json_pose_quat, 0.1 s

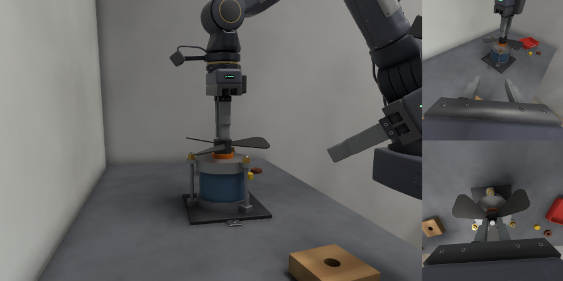R 511 -280 156, 0 0 -100, -24 -97 0, 20. L 443 -35 157, 35 -77 -53, -91 -41 0, 56. Base. Camera 790 266 235, -42 -90 -15, -91 42 -1
{"right": {"position": [0.511, -0.280, 0.156], "rotation": [0.001, -0.993, 0.122, 0.000], "gripper": 0.020}, "left": {"position": [0.443, -0.035, 0.157], "rotation": [0.262, 0.735, -0.475, 0.407], "gripper": 0.056}, "base": [0.000, 0.000, 0.000]}

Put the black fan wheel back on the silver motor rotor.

{"right": {"position": [0.510, -0.280, 0.149]}}
